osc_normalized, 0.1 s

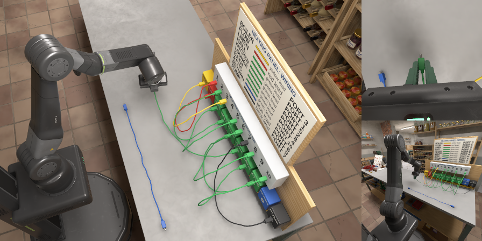R 556 202 96, 8 39 -92, 98 -20 0, 13. Base. Camera 377 -622 1178, 18 49 -85, 94 -35 0

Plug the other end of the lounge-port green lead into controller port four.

[0.024, -0.119, 0.103, 0.000, 0.000, -0.144, 1.00, 0.000, 0.000, 0.000]
